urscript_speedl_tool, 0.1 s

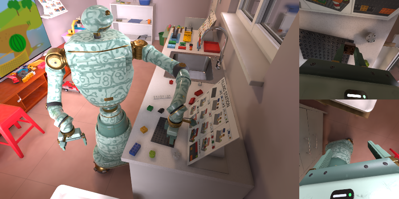R -430 861 596, 0 100 0, -96 0 -29, 110. L 127 714 538, 0 100 -1, -32 -1 -95, 31. Base. Camera 1196, 1 64 77, 100 -1 0

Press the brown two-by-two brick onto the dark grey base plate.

speedl(in_tool([0.000, 0.000, 0.000, 0.00, 0.00, 0.00]), a=5) # right
rq_move(0) # right
speedl(in_tool([0.000, 0.000, 0.000, 0.00, 0.00, 0.00]), a=5) # left
rq_move(255) # left
set_base([0.000, 0.000, 0.00])
